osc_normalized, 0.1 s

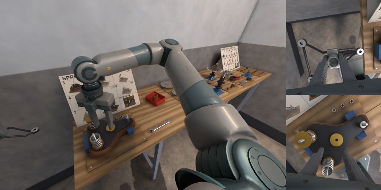R 469 -104 114, 0 1 -100, -75 -66 0, 58. L 595 209 184, 0 0 -100, -14 -99 0, 30. Base. Head -38 35. Camera 125 -54 488, 64 -51 -57, -62 -79 0

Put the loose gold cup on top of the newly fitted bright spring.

[0.014, -0.029, -0.026, 0.000, 0.000, 0.000, 0.10, 0.000, -0.003, 0.001, 0.000, 0.000, 0.000, 1.00, 0.000, 0.000, 0.000, 0.000, 0.000]
